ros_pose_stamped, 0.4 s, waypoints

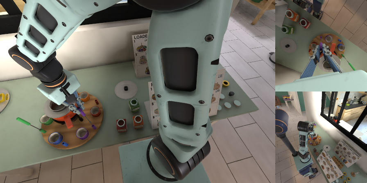R 283 302 270, -1 1 -100, -72 69 1, 11. Base. Camera -11 118 750, 55 -13 -83, -23 -97 0
pose: {position: {x: 0.2833, y: 0.3021, z: 0.2701}, orientation: {x: 0.394, y: -0.919, z: -0.006, w: 0.001}}
gripper: {position: 0.0115}
base: {forward: 0.0000, left: 0.0000, turn_left: 0.000}

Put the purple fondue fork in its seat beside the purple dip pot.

pose: {position: {x: 0.2797, y: 0.3004, z: 0.2614}, orientation: {x: 0.394, y: -0.919, z: -0.005, w: 0.001}}
gripper: {position: 0.0000}
base: {forward: 0.0000, left: 0.0001, turn_left: 0.000}
